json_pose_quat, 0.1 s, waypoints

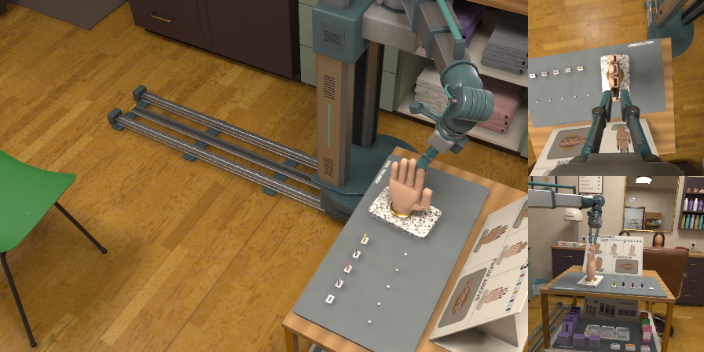R 359 -563 1023, -34 3 -94, 9 100 0, 14. Base. Camera 652 -1618 2165, -40 53 -75, 84 53 -7
{"arm": {"position": [0.359, -0.563, 1.023], "rotation": [0.172, -0.043, -0.984, -0.006], "gripper": 0.014}, "base": [0.000, 0.000, 0.000]}

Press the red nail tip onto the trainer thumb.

{"arm": {"position": [0.352, -0.577, 1.043], "rotation": [0.155, -0.003, -0.988, 0.012], "gripper": 0.017}, "base": [0.000, 0.000, 0.001]}
